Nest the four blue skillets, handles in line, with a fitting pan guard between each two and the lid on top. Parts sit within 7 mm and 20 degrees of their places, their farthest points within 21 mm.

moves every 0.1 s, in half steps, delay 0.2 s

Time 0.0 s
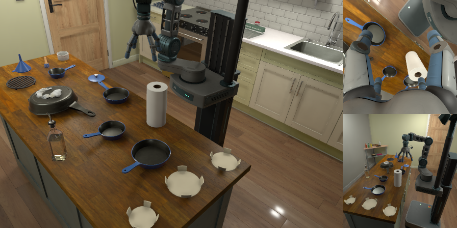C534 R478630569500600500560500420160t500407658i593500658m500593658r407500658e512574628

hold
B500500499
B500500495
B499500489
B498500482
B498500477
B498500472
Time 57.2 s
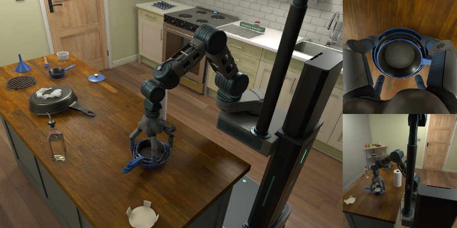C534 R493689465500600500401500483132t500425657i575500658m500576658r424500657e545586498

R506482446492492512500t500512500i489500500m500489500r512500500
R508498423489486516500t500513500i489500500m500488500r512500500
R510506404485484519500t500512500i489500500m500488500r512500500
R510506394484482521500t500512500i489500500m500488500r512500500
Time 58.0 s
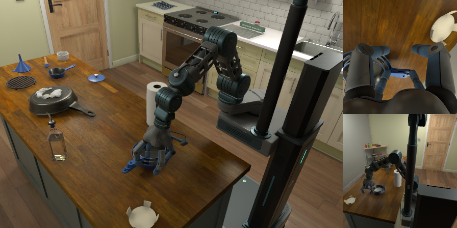C534 R495686430477595480410471467071t500457657i548500658m500547658r453500658e553585487

R507506409486486521500t500505500i494500500m500494500r507500500
R509504431489488514500t500503500i493500500m500494500r505500500
R504502456492492510500i496500499m500496499r503500499
R502500477493496507500t500507498i487500496m500488496r511500497
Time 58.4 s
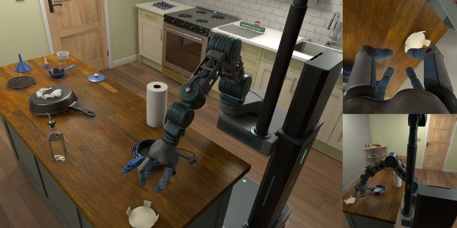C534 R497688410467588467419455461053t500465657i537500658m500537658r463500658e555588478

R500500490t500502500i495500499m500496499r504500499
Rt500499501i501500501m500501501r500500501
Rt500497501
R500500502i504500501m500503501
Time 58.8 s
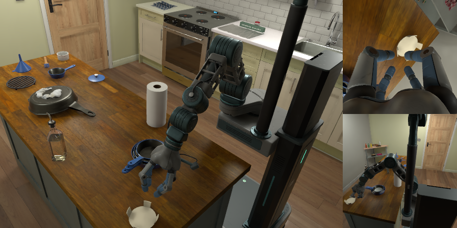C534 R497687407464586464422452461043t500468657i530500657m500530656r469500656e556589477

hold
hold
R498506498
R495516495
R492526491
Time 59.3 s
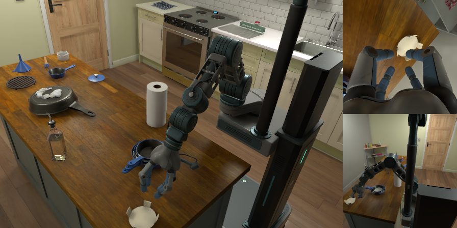C534 R497688407464586464422452461048t500466657i534500658m500533657r467500658e556589477

R490532490
R490536490
R490536490502500498500
R490528492
